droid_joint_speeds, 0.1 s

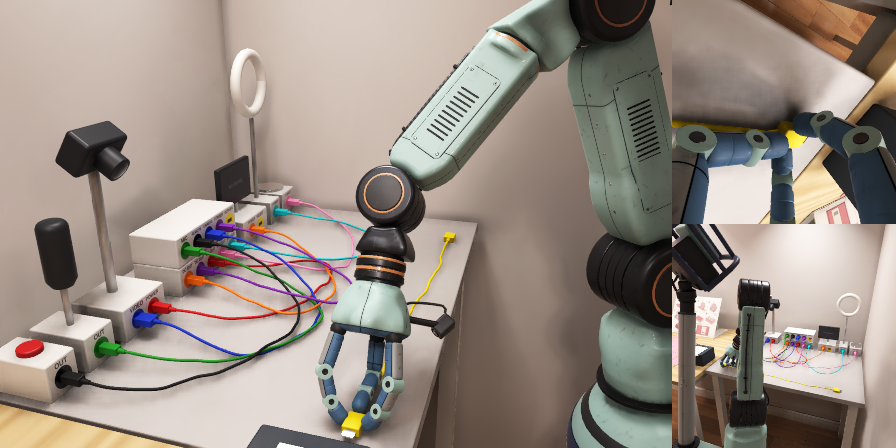R joints -32 -1 126 41 32 -92, 309 311 13, 2 54 -84, 3 84 54, 10, tips 0 -5 132, 16 7 147, -15 7 147. Torso joints 51. Base. Camera 150 843 446, 30 -89 -35, -95 -32 -2

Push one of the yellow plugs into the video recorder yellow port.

[-0.12, -0.27, 0.06, -0.43, -0.20, 0.99, 1.00, 0.000, 0.000, 0.000, 0.000, 0.000, 0.000, 0.000, 0.000, 0.000, 0.000, 0.000, 0.000, 0.00]
